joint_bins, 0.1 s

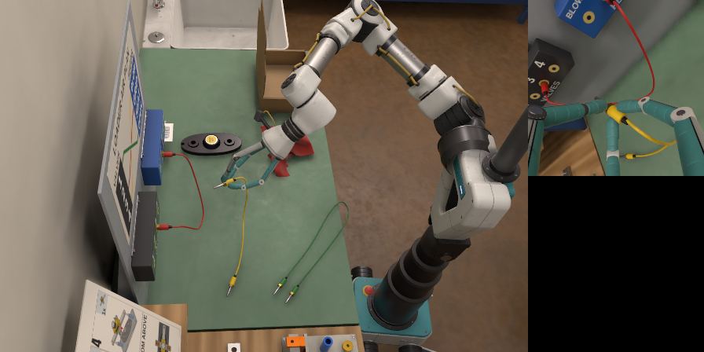R joints 119 38 -101 106 -105 57 53, 644 9 248, 67 31 -67, -61 -28 -74, 15, tips 0 -19 199, 11 2 199, -11 2 199. Torso joints 348. Camera 591 759 1314, -3 -59 -81, -100 -6 7

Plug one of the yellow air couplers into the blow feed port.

127 123 128 118 127 131 131 1 128 128 128 128 128 128 128 128 128 128
